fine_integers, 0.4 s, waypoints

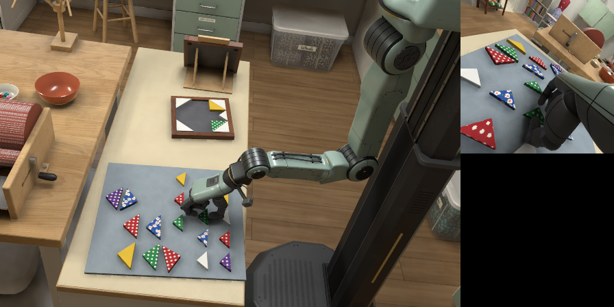R 486 117 18, 0 0 -100, 100 0 0, 18, tips 22 30 128, 23 82 130, 8 52 90, -13 49 80. Base. Camera 514 1056 1169, -6 -73 -68, -99 -4 13
48649,11696,1782,22228,22189,-18,1777,2237,3049,12815,2288,8228,13013,801,5245,8961,-1328,4853,8003,0,0,0

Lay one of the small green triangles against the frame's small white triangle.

48653,11678,1213,22226,22181,5,1764,2230,3090,12824,2289,8233,13008,773,5244,8959,-1329,4886,7993,14,1,1
